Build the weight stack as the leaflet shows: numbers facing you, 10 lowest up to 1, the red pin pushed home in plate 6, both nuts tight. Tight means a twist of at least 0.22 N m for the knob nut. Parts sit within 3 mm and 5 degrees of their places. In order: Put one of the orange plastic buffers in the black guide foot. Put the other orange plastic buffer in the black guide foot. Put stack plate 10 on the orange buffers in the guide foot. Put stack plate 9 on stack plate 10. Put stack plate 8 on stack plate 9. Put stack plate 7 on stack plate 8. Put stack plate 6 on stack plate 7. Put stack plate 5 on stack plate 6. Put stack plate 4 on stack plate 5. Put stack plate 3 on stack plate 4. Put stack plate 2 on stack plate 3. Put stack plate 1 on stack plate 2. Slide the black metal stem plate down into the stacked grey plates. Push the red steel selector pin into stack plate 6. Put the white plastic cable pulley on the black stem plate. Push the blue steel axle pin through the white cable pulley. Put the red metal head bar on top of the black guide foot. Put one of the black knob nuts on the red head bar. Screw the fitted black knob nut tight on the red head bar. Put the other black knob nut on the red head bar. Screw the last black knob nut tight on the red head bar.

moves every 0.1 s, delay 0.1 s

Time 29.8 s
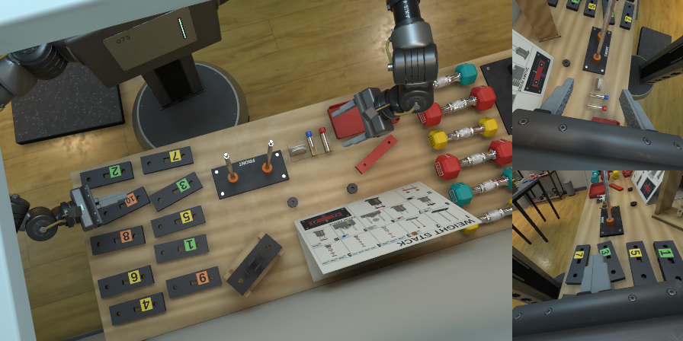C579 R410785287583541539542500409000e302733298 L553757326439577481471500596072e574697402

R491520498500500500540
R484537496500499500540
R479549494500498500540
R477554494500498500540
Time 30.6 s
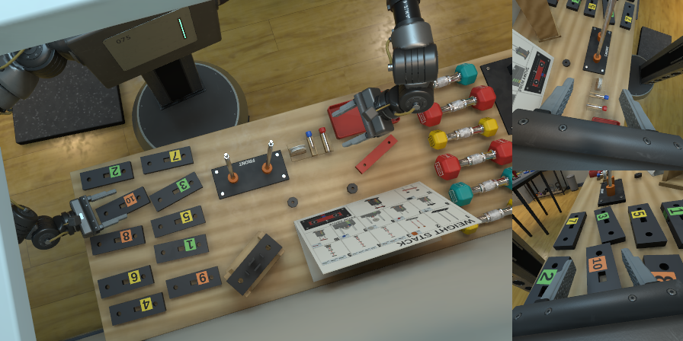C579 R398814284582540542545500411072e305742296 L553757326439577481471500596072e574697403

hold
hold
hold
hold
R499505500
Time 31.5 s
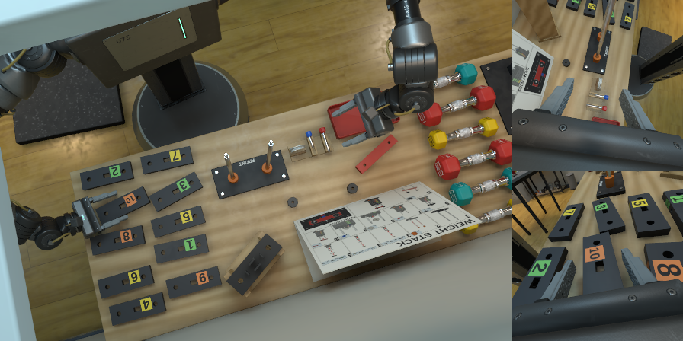C579 R397820283582540541545500411072e307744294 L553757326439577481471500596072e574697402

R500508500
R500504500
hold
hold
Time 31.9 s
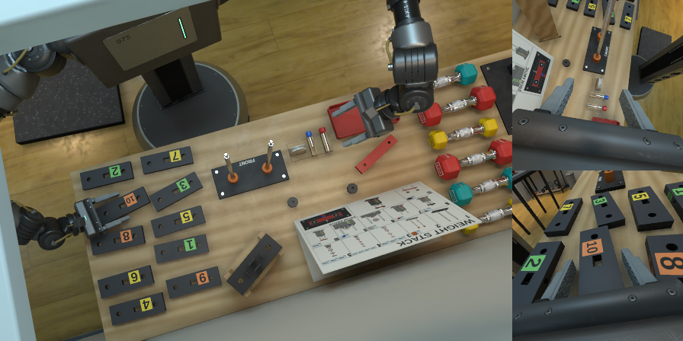C579 R397823283582540541545500411072e309747294 L553757326439577481471500596072e574697402

R500500500500500500460
R500499500500500500460
R500499500500500500460
R500500501500500500460
R500500500500500500460
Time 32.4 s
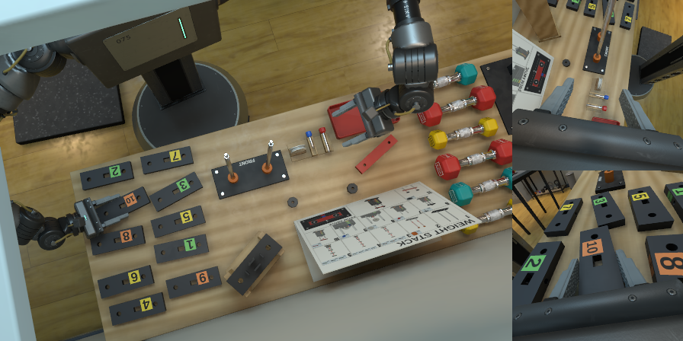C579 R397823283582540541545500411056e309747294 L553757326439577481471500596072e574697402

R500500500500500500490
R500500500500500500490
R500500500500500500490
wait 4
R500495500
R500489500
R500477500500500500500e494486502
R501466500
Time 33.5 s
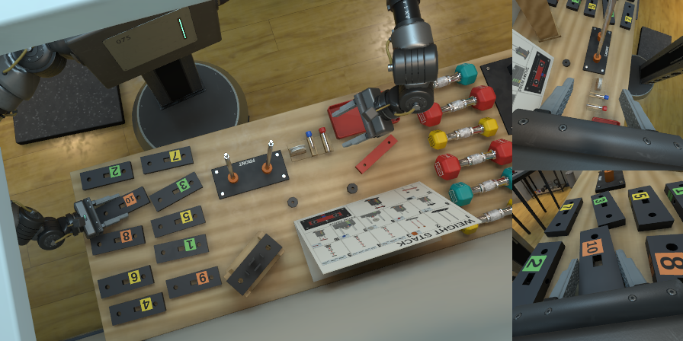C579 R397822283581541541545500411056e308746294 L553757326439577482471500596072e574697402

R501455501
R503448502500501499500
R508446502500502499500
R513447503501502498500
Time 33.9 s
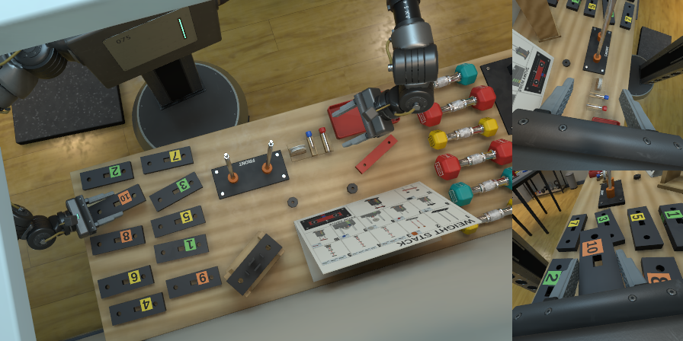C579 R398806283581542541545500411056e303738298 L553757326439577482471500596072e574697402

R520448505
R525449507500501499500
R529452508500502499500
R531453508
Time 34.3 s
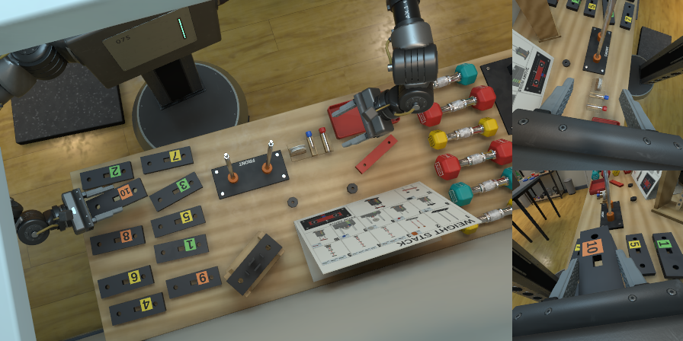C579 R405786285582541539543500409056e300733300 L553757326439577482471500596072e574697402

R532453508501502498500
R533452509500502499500e511486489
R533453509500502499500e513484487
R533452509500502499500e516482486
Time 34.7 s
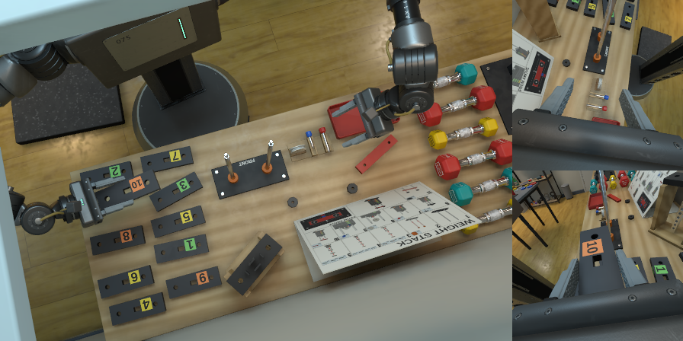C579 R418767288584541536540500408056e303729297 L553757326439577482471500596072e574697402

R533454509
R533455509500501499500
R536457509500502499500
R538460510500502498500
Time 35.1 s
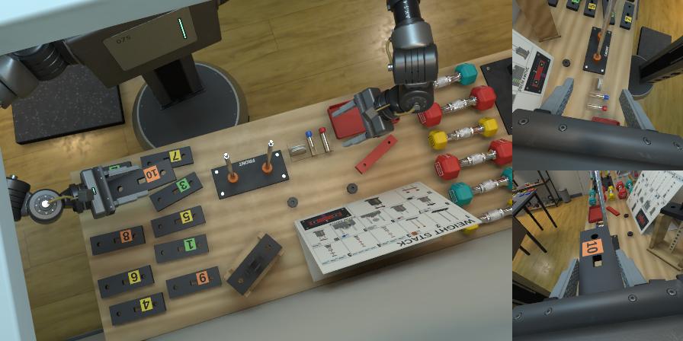C579 R432749292584541534538500407056e312721290 L553757326439577482471500596072e574697402

R542464512501502498500
R544467512501502499500e538477482
R546469512500502499500e543476483
R548472512500502499500e546476485
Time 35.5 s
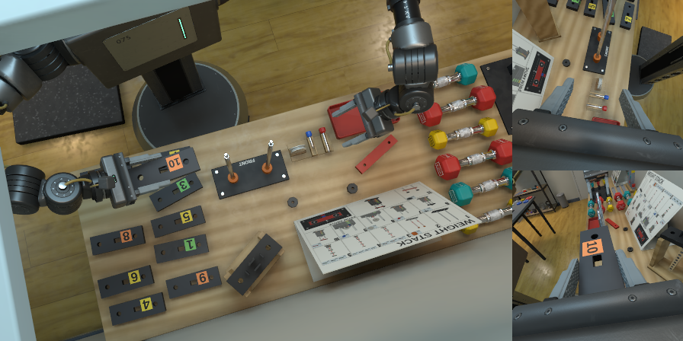C579 R449735296586540532535501406056e326713282 L553757326439577482471500596072e574697402

R548475512500502499500e547478488
R548477512500502499500e548481490
R547483512500502498500e548484493
R546491512500502498500e547487495
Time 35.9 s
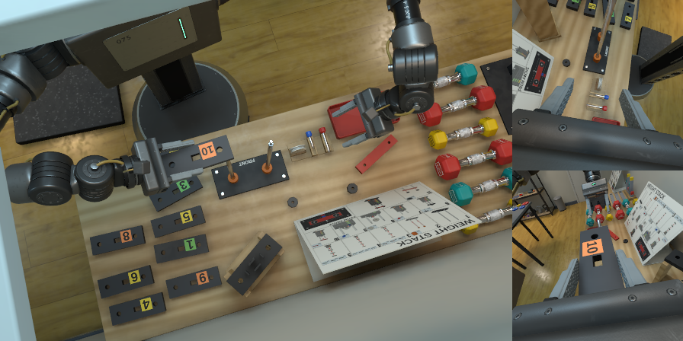C579 R470725302586541530532500405056e346703277 L553757326439577482471500596072e574697402

R543501512500502499500
R539507511500502499500
R532511508
R525511505500501499500
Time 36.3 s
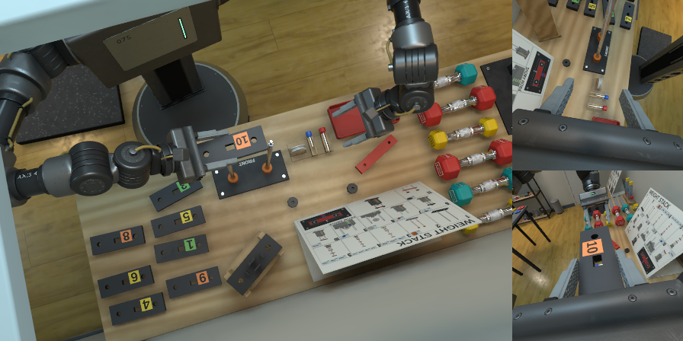C579 R488725307587540528530500405056e365700275 L553757326439577481471500596072e574697402

R515508503
R508504502
R502501501
hold
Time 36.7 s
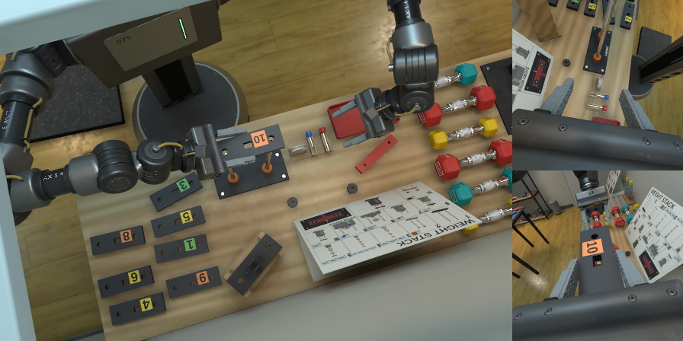C579 R496729309588540527529500404056e374702275 L553757326439577482471500596072e574697402

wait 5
R498497501
hold
R499496501500500498500
R499497501
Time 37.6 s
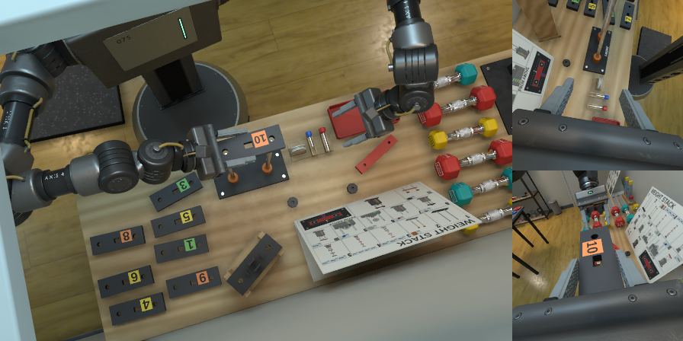C579 R496729309588540527529500404056e374702275 L553757326439577482471500596072e574697402

hold
hold
R499501501501500500500
R499506501500501501500
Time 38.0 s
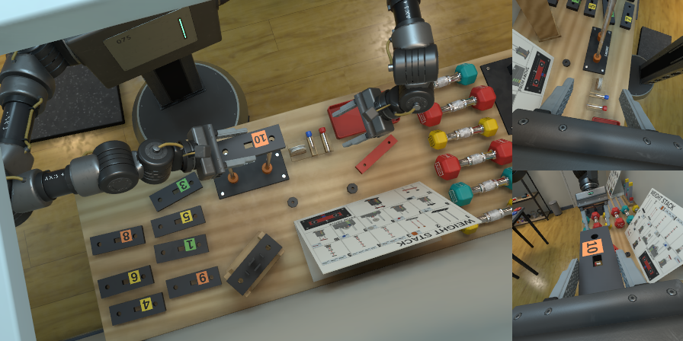C579 R496729309588539527529500404056e374702274 L553757326439577482471500596072e574697402

R499511500
R499513500
R499514500
R499513500
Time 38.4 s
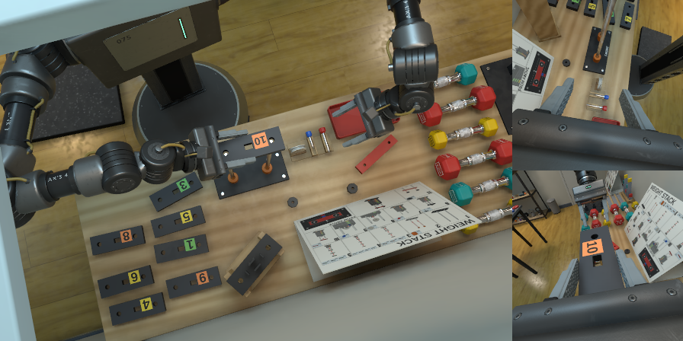C579 R496734309588541526528500404056e375705274 L553757326439577481471500596072e574697402

R499510501e501505499
R499507501
R498502501
hold
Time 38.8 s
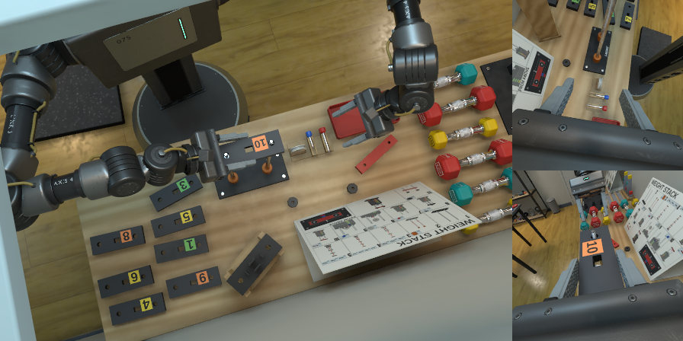C579 R496739309588541526528500404056e375707273 L553757326439577482471500596072e574697402

hold
hold
hold
R500502501
R499508501
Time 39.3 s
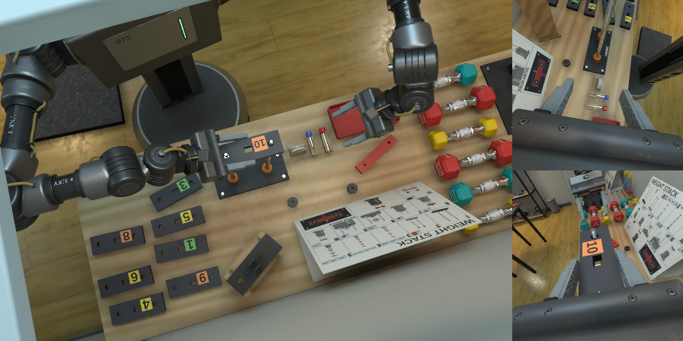C579 R496740309588541526528500404056e375708273 L553757326439577482471500596072e574697402

R499518501
R499526500
R499537500
R499544501
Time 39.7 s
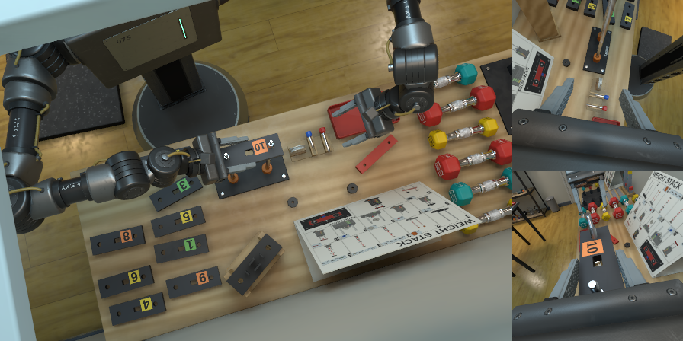C579 R496749309588541526528500404056e376713272 L553757326439577481471500596072e574697403

R498550501e504537497
R498552501e504539498
R499552501e501539499
R499551501
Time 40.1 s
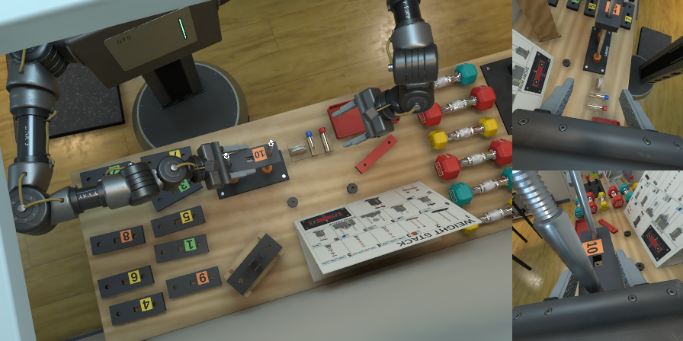C579 R496771309588541526528500404056e377728270 L553757326439577481471500596072e574697403

R498551501
R499550501
R499550501
R499547501e503533507
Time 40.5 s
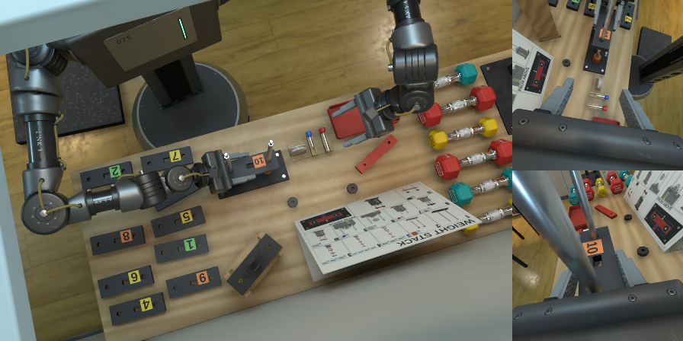C579 R496793309588541526528500404056e378745271 L553757326439577481471500596072e574697403

R498541501
R498532501
R498522501
R499515501500500500500
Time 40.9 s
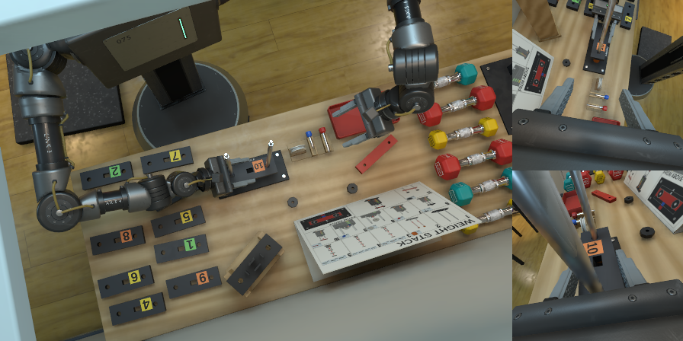C579 R496809309588541526528500404056e378757274 L553757326439577482471500596072e574697403

hold
R499501501
hold
hold
R499501501500500500516
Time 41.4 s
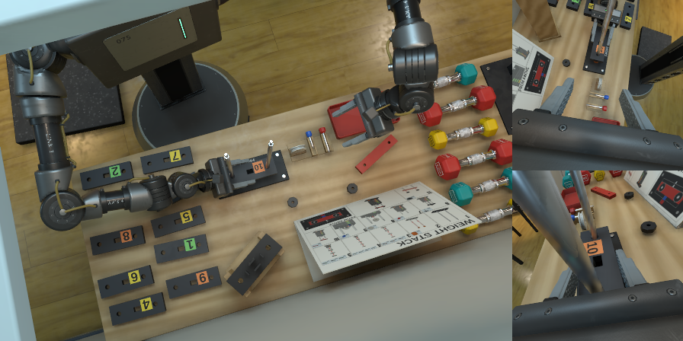C579 R496812309588540526528500404056e379760275 L553757326439577481471500596072e574697402

hold
hold
hold
hold
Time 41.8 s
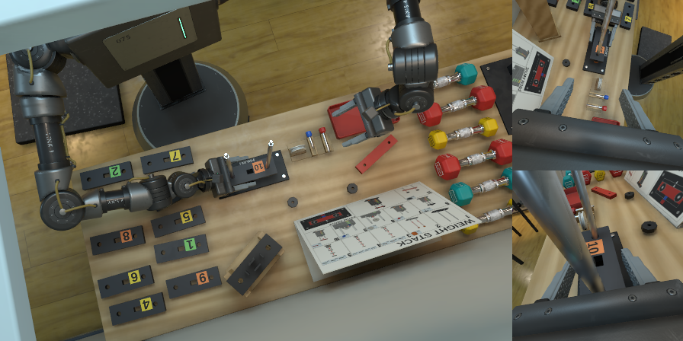C579 R496812309588540526528500404072e379761275 L553757326439577481471500596072e574697402

R500500500
R497496499500500501500
R492490498
R483480494499500503500
R472470491498500507500
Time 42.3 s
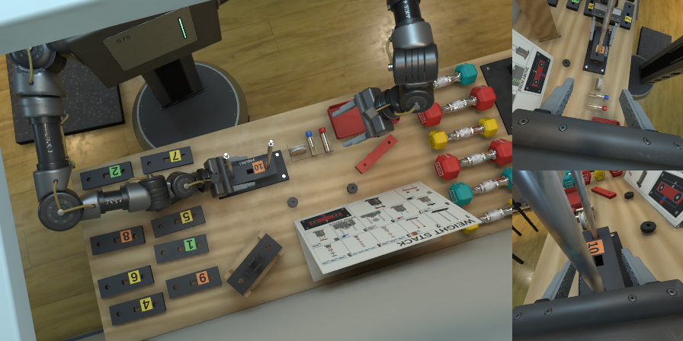C579 R495811309587541526528500404072e377759274 L553757326439577481471500596072e574697402

R464462488497500511500
R460459486496500516500e477431490
R461465478494500519500e484427495 Le500501500
R465478468494500521500e490436500
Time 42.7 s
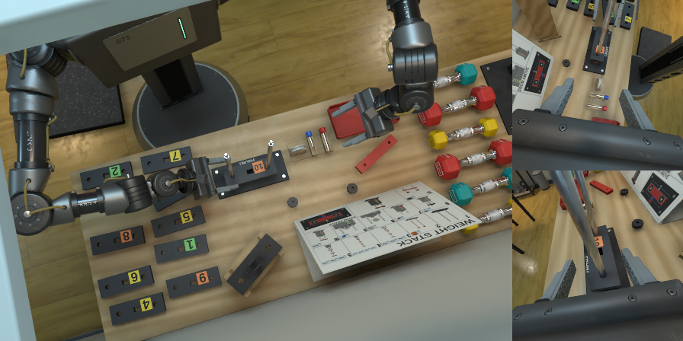C579 R481797304581554524528500404072e368739270 L553757326439577481471500596072e574697402

R472494456494500521500e501451503
R477509443494500521500
R483518441495500519500
R487519445496500515500
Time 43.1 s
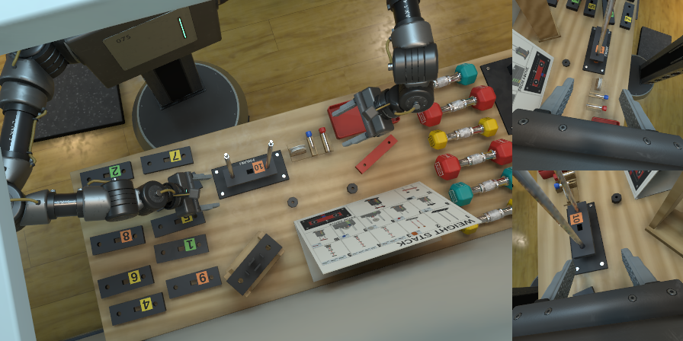C579 R469793287562576518528500404072e367719271 L553757326439577481471500596072e574697402

R490515458497500511500
R493509472
R497504486498500503500
hold
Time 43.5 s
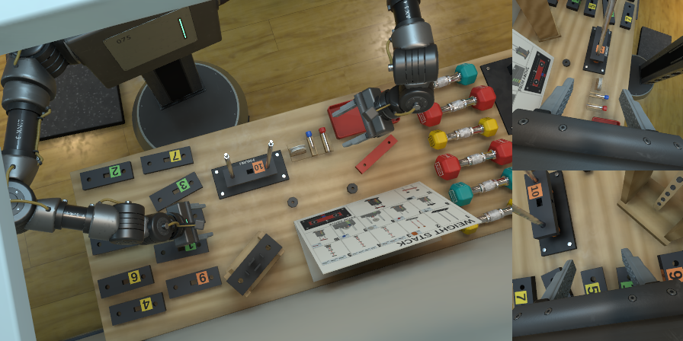C579 R465799270549586515528501404072e373716271 L553757326439577481471500596072e574697402

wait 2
R500500500
hold
R500501500
hold
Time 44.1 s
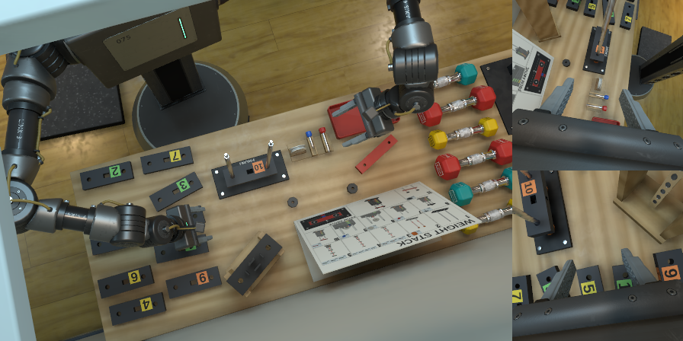C579 R465799268548587514528500404072e373716271 L553757326439577481471500596072e574697402

hold
R500500499
hold
R500500500
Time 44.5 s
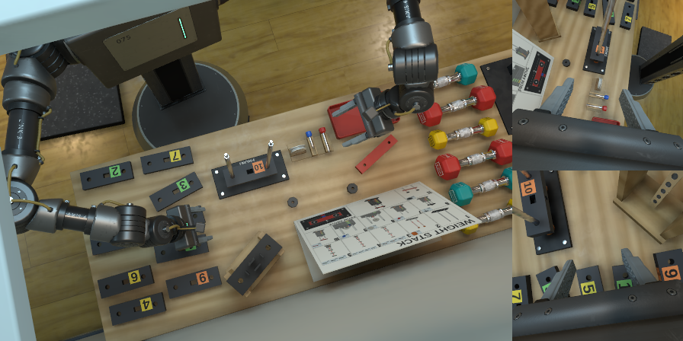C579 R465800268548587514528500404072e374716271 L553757326439577481471500596072e574697402

hold
R499500502 B501500500
R498500504 B503500500
R497500505 B506500500
R497500507 B509500500
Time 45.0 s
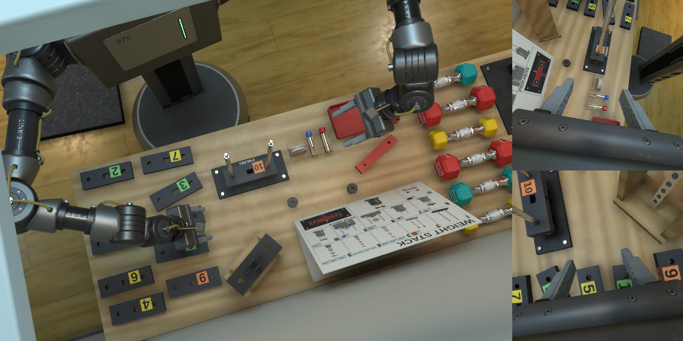C579 R464800268548587514528500404072e373716271 L553757326439577481471500596072e574697402

R496500509 B511500500
R495500511 B512500500
R493500513 B513500500
R493499514 B514500500
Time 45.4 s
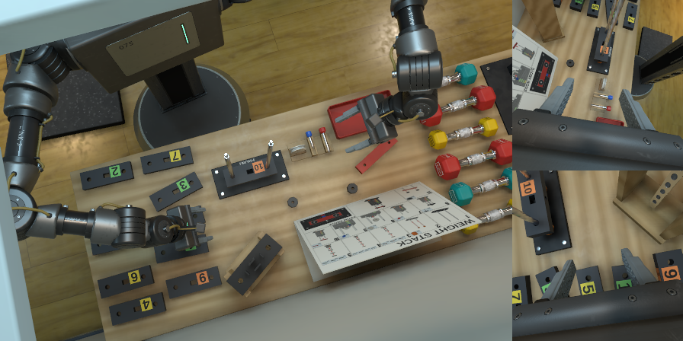C579 R465800268548587514528500404072e373716267 L555757322439577481471500596072e576697398

R493500514 B515500500
R493500514 B516500500
R493500514 B516500500
R494500514e493497500 B515500500
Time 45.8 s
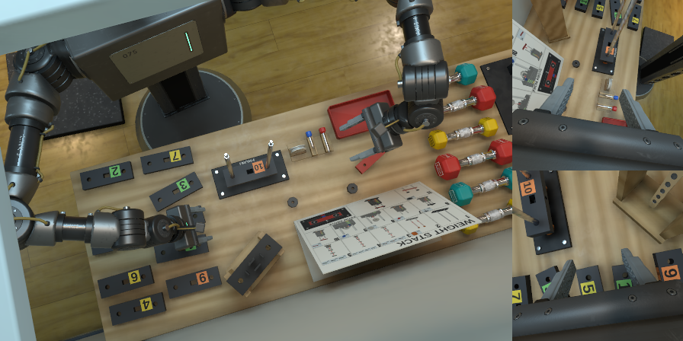C579 R465800268548587514528500404072e373716261 L558757316439577481471500596072e579697392

R494500514e494497500 B514500500
R494499513e494498500 B513500500
R494500511e494499500 B511500500
R495500509e495500500 B509500500
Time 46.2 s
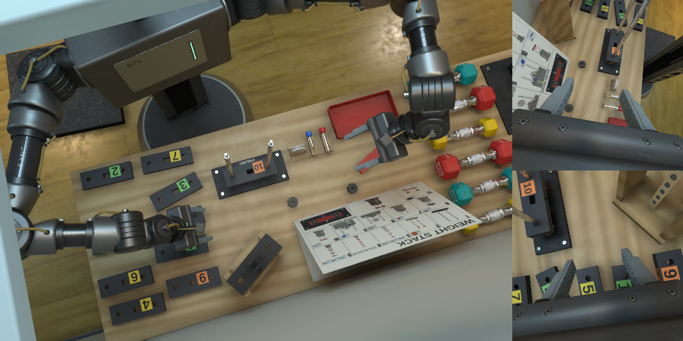C579 R465799268548586514528500404072e373715255 L560757310439577481471500596072e581697387

R496500508e497500500 B507500500
R498500505e499499500 B505500500
R499500503e500499500
Re500499500
